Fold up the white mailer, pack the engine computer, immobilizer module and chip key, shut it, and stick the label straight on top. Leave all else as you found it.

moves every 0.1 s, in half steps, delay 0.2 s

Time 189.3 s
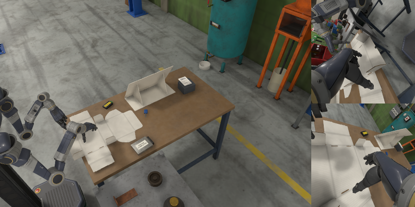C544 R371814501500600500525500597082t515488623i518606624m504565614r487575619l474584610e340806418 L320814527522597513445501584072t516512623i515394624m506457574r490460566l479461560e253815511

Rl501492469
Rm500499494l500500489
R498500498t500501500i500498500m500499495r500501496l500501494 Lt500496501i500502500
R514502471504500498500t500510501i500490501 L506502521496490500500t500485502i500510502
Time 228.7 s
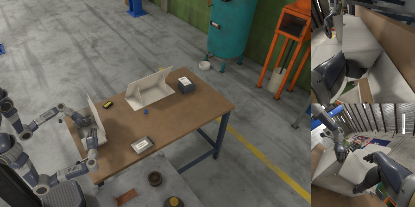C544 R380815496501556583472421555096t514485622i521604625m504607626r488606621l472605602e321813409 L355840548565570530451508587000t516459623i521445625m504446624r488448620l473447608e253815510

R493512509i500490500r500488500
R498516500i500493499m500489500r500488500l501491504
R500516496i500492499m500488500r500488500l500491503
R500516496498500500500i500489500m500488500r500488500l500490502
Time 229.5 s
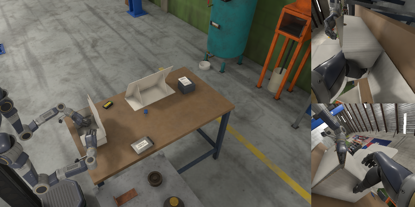C544 R378819499503559580471424557078t514488623i521580626m504581626r488582621l473585609e320813410 L355840548564570531451507587000t516459623i521445625m504446624r487448620l473447609e253815510

R493508509470500482500i500497500l500496500
R493508511468500480500i500497500
R493508511468500480500t501505500i500497500m500498500r500498500l500498500
R493512509468500482500m500498500r500498500l500498500e521492492
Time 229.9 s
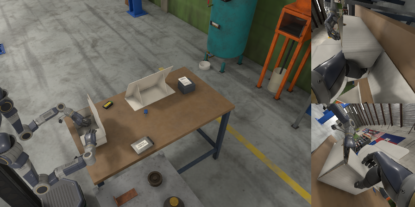C544 R378822499511575566462442572066t515502625i521582625m504583625r488580622l473582609e322812409 L355840548564570530451507587000t516459623i521445625m504446624r487448620l473447608e253815510

R493516509468500482500t500505500i500497500m500497500r500497500l500498500
R497522508470498484500i500497500m500497500r500497500l500498500
R501528508471498486500t500505500i500497500m500497500r500497500l500497500
R505532507473500491500t500505500i500497500m500497500r500497500l500497500
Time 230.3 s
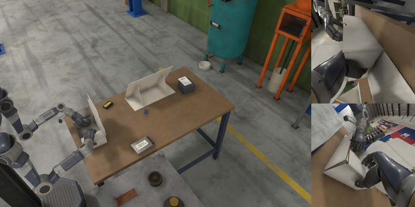C544 R377826500522586546456467583059t515506625i521579625m504581625r488577622l472579609e327811408 L355840548564570531451507587000t516459623i521445625m504446624r487448620l473447609e253815510

R505534507474500495500t500505500i500497500m500497500r500497500l500497500
R510534501474498497500
R514524498478498497500t500505499i500494499m500495499r500495500l500495500
R511516493488500499500t500505499i500493499m500495499r500495500l500495500
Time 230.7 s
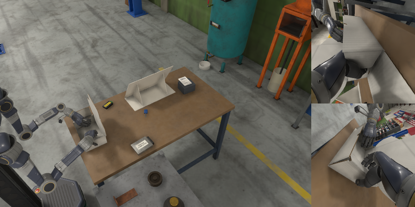C544 R379833501527592528453487587051t515511625i521577625m504577625r488574622l472576609e334808410 L355840548564570531451507587000t516459623i521445625m504446624r487448621l473447609e253815510

R505514493t500505499i500493500m500495500r500495500l500495500
R503514492t500504500i500493500m500496500r500495500l500496500
R503514492t500504500i500493500m500496500r500496500l500496500
R503514490t500504500m500496500r500499500
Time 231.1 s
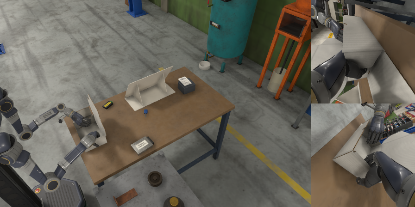C544 R381836499527594522453493588040t515517624i521573625m504572625r488568622l472570609e335808410 L355840548564570531451507587000t516459623i521445625m504446624r487448621l473447609e253815510

R505512491t500504499i500494499r500498499
R505510493t501504499
Rt501504499i500494499m500497499
Rt500507499i500490499m500493499r500499500l500495500
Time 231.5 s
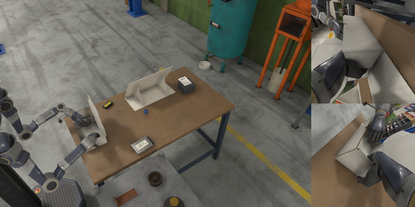C544 R381838498527594522453493588032t515522624i521569625m504569625r488567621l472567609e334808410 L355840548564570531451507587000t516459623i521445625m504446624r487448621l473447609e253815510

R502506496t500508499i500489499
R502514496t500508499i500489498m501493499r500499500
R503520494t501508498i500488497m501492498r500499500l501496500
R503516494t501508498i500488497m500492499r500499500l501496500
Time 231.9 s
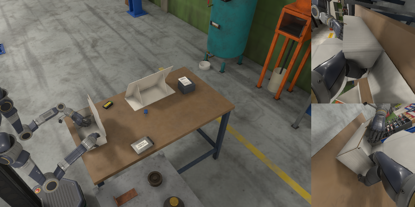C544 R381838498527594522453493588020t516530622i521565625m504565625r488566621l472562609e334808410 L355840548564570531451507587000t516459623i521445625m504446624r487448621l473447609e253815510

Rt501508498i500489498m500493499r500498500l501498500
Rt501508498m500494499l500498499
Rt501510497i499490497m500494498r500498500l500498499
Rt501512497i499489497m500493499r500498500
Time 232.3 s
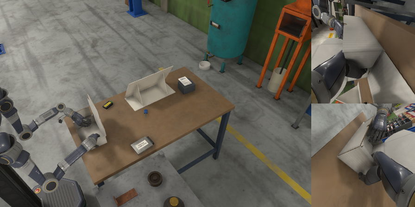C544 R381840498527594522453493588010t516534622i521559625m504560625r488564621l472560610e334808410 L355840548564570531451507587000t516459623i521445625m504446624r487448621l473447609e253815510

Rt502513496i500489497
Rt502515495i500488496m501492498r500498499
Rt503516494i500487496m501491497r500498499l501498500
Rt503517494
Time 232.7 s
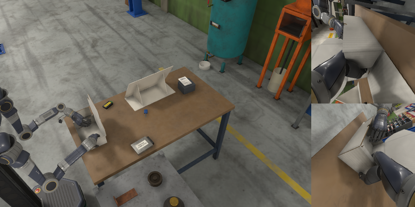C544 R382840498527594522453493588006t515536622i521556625m504558625r488562621l472559609e334808409 L355840548564570531451507587000t516459623i521445625m504446624r487448621l473447609e253815510

Rt503518493i499487495m500492497
Rt503520493i498486495m500491497r500499500l500497499
Rt503521491i498485494m500490496
Rt503522491m501490496
Rt504524490i499484494r500499500
hold
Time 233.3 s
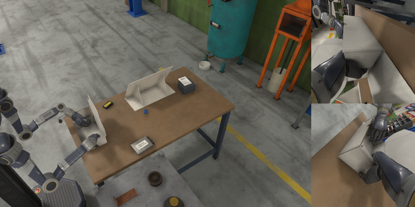C544 R382840498527594522453493588004t515537622i521554626m504556626r488559620l472558609e334808409 L355840548564570531451507587000t516459623i521445625m504446624r487448621l473447609e253815510

Rt504526488i499483492m501489495r500499500
hold
Rt504527487i499482492m500488495r500498500
Rt505528486m500488494
R500508498506498497500t504524489i499484493m500489495
R502512496515496492500t503518493i500487495m501491496l501498500
R504514497522494489500t503513496i501489496m500492497
R507516495524492487500t503510497i501491497m501493497r500500501
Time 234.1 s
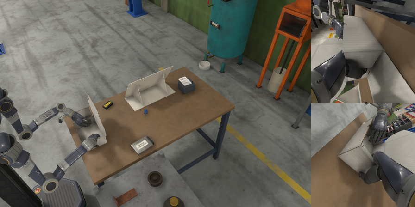C544 R381840498528593525451491587003t515537622i519555626m504556626r488558621l472558609e331809409 L355840548564570531451507587000t516459623i521445625m504446624r487448621l473447609e253815510

R507524495518494488500t501508497m500494497
R507536495511496493500t500508498i499493497
R507540493t499507498m500496498r500499500
R507540493t499507499i500496499m500497499
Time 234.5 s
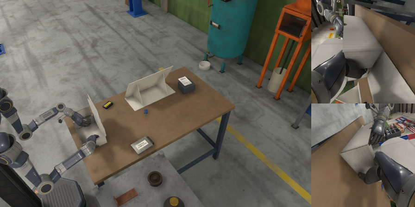C544 R382840498534587537448485584005t517534623i521553625m504554625r488558622l473557609e326811409 L355840548564570531450507587000t516459623i521445625m504446624r487447621l473447609e253814510

Rt500504499i500498499m500499499
Rt501500500i500501500m500501500r500501500l500501500
Rt502499500i500502500m500502500r500503500l500502500
Rt502498499i500503500m500503500r500504500l500503500
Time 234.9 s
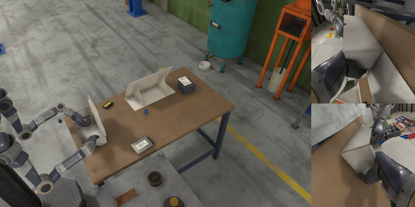C544 R381841498533587536448485584006t515532623i521552625m504554625r488557621l472557609e327811409 L355840548564570531450507586000t516459623i521445625m504446624r487447621l473447609e253815510

Rt501497500i500504500m500504500r500505500l500504500
Rt500494500i500510500m500510500r500506500l500508500
Rt499495501l500508500
Rt499499501i500507500
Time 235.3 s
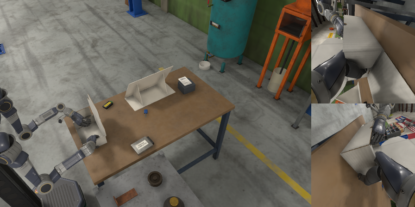C544 R381841498533587536448485584013t517529623i521557625m504558625r488562621l473561609e327811409 L355840548564570531450507586000t516459623i521445625m504446624r487447621l473447609e253815510

Rt499503500
Rt499503500
R507530493
R507526493
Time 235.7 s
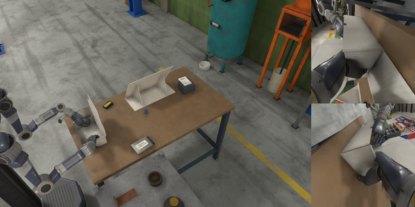C544 R381841498533587536448485584023t515528624i521565625m504565625r487566621l473568609e327811409 L355840548564570531450507586000t516459623i521445625m504446624r487447621l473447609e253815510

R507528493
R507534493
R507538493
hold
